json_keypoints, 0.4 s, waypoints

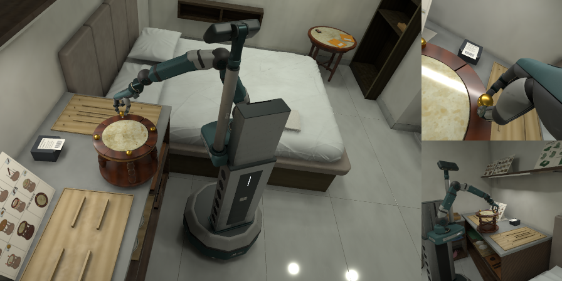R 231 592 1051, -18 12 -98, 56 83 0, 13, tips 16 27 124, 15 63 125, 6 45 63. Base. Camera -960 663 2048, 63 -31 -71, -34 -93 11
{"arm": {"points": [251.9, 578.3, 1168.5, 221.6, 578.7, 1051.2, 239.9, 605.7, 1051.1], "thumb": [15.6, 26.6, 124.2], "index": [15.5, 63.5, 125.4], "middle": [6.3, 45.0, 62.9]}, "base": [0.0, 0.0, 0.000]}

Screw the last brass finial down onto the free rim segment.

{"arm": {"points": [251.4, 578.1, 1159.1, 224.8, 583.7, 1041.8, 236.1, 600.2, 1041.8], "thumb": [16.4, 39.9, 121.2], "index": [17.4, 51.3, 122.2], "middle": [6.3, 45.1, 63.0]}, "base": [0.3, 0.0, 0.000]}
